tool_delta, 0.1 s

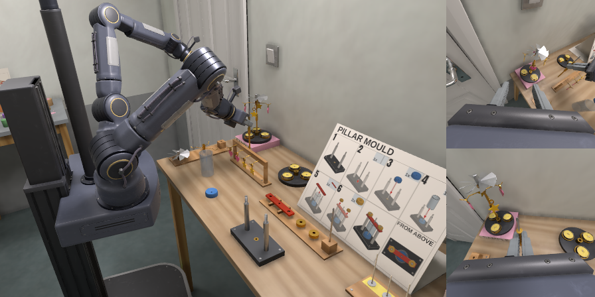R 72 524 1258, 61 61 51, 65 0 -76, 5. L -77 391 1523, 74 66 -10, -14 0 -99, 50. Camera 699, -3 45 89, 100 6 0

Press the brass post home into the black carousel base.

R499557503498500501496 L500500500500500500500
